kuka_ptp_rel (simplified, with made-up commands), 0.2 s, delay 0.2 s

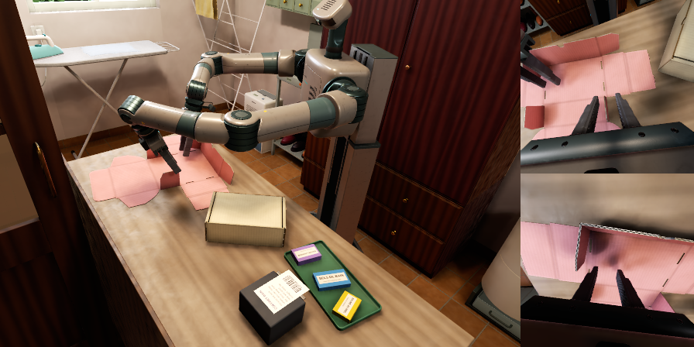R joints 85 22 -90 102 72 -81 66, 640 -20 39, 25 10 -96, -26 96 4, 44. L joints 89 25 -88 57 110 -105 51, 677 191 100, -40 -17 -90, -27 96 -6, 40. Torso joints 658. Base. Camera 636 1254 767, -21 -81 -55, -98 21 6

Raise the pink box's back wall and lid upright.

R: PTP_REL {A1 -0.63, A2 -0.11, A3 -0.27, A4 -0.29, A5 -0.75, A6 0.33, A7 0.00}
L: PTP_REL {A1 -0.05, A2 -0.36, A3 -0.06, A4 -0.77, A5 -0.10, A6 -0.26, A7 -0.45}
